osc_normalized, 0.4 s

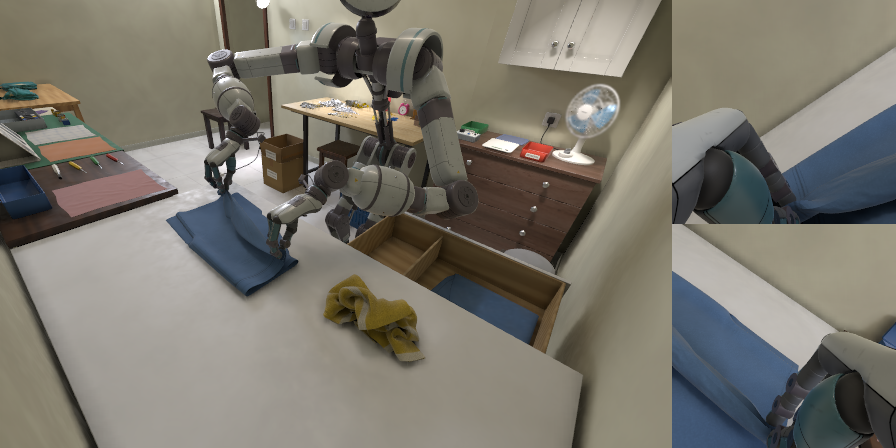R 670 -189 221, 12 0 -99, 99 -1 12, 0, tips 23 45 154, 33 64 155, 5 59 152. L 764 228 216, 38 1 -93, -93 0 -38, 1, tips 20 -41 154, 26 -62 154, 6 -62 154. Base. Camera 1167 752 736, -65 -52 -55, -65 76 5

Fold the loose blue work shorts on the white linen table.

[-0.032, -0.001, -0.137, 0.000, 0.000, 0.000, 1.00, 0.000, 0.000, 0.000, 0.000, 0.000, 0.000, 0.000, 0.000, 0.000, -0.033, 0.002, -0.095, 0.000, 0.000, 0.000, 1.00, 0.000, 0.000, 0.000, 0.000, 0.000, 0.000, 0.000, 0.000, 0.000, 0.000, 0.000, 0.000]
